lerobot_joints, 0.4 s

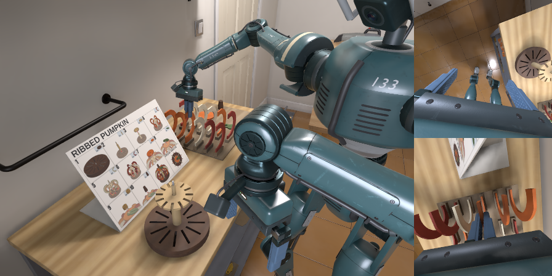R joints 69 109 -97 88 -73 59 121, 240 -636 158, 13 8 -99, 53 -85 0, 6. L joints 90 29 -78 93 -89 102 -116, 477 109 327, 0 0 -100, 0 -100 0, 110. Torso joints 472. Base. Camera 686 334 719, -41 -73 -54, -87 49 -1
{"right_j1.pos": 69.0, "right_j2.pos": 109.0, "right_j3.pos": -96.7, "right_j4.pos": 88.3, "right_j5.pos": -73.5, "right_j6.pos": 59.1, "right_j7.pos": 121.0, "right_grip.pos": 5, "left_j1.pos": 90.4, "left_j2.pos": 29.4, "left_j3.pos": -78.3, "left_j4.pos": 93.2, "left_j5.pos": -89.0, "left_j6.pos": 101.9, "left_j7.pos": -116.1, "left_grip.pos": 100, "t1.pos": 471.8, "forward.pos": 0.0, "left.pos": 0.0, "turn_left.pos": 0.0}

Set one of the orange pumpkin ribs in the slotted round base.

{"right_j1.pos": 70.5, "right_j2.pos": 111.3, "right_j3.pos": -83.0, "right_j4.pos": 97.3, "right_j5.pos": -78.5, "right_j6.pos": 72.8, "right_j7.pos": 118.7, "right_grip.pos": 0, "left_j1.pos": 90.6, "left_j2.pos": 29.4, "left_j3.pos": -78.1, "left_j4.pos": 93.0, "left_j5.pos": -88.8, "left_j6.pos": 102.1, "left_j7.pos": -116.2, "left_grip.pos": 100, "t1.pos": 469.2, "forward.pos": -0.1, "left.pos": -0.1, "turn_left.pos": 0.0}
